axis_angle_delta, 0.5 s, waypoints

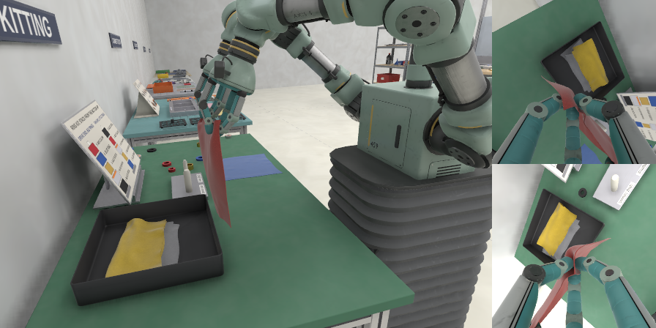R 586 -75 323, 42 0 -91, -91 -1 -42, 2, tips 0 -10 148, 8 5 149, -7 5 149. L 586 89 324, 43 1 -90, 90 0 43, 0, tips 0 8 147, 6 -5 148, -5 -5 148. Base. Camera 645 701 481, -18 -91 -37, -98 21 -5

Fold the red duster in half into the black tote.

right position: 1.5 0.2 0.1; rotation: 0.07 -1.00 0.00 0.9; gripper: 1.9; thumb: 0.0 2.1 -1.2; index: -2.5 -1.5 -1.9; middle: 2.6 -1.5 -1.9
left position: 1.5 0.2 0.0; rotation: -0.18 -0.98 0.00 0.7; gripper: 1.7; thumb: 0.0 -1.9 -1.1; index: -2.2 1.5 -1.7; middle: 2.1 1.5 -1.7
base: 0.0 0.0 0.0
